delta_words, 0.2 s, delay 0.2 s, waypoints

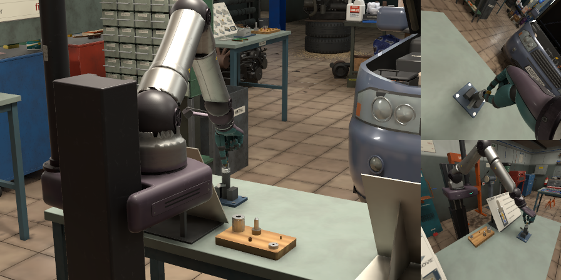R 36 643 2051, 3 100 1, 26 -2 97, 2, tips 15 34 125, 16 57 126, 7 44 68, -10 42 61, -22 40 55. Base. Camera 1619, 0 27 96, 100 2 0

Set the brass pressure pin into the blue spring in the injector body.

R down 8 tipaway 0 close 1t501506499i501494498m500500500r500500500l500500500 B500500500
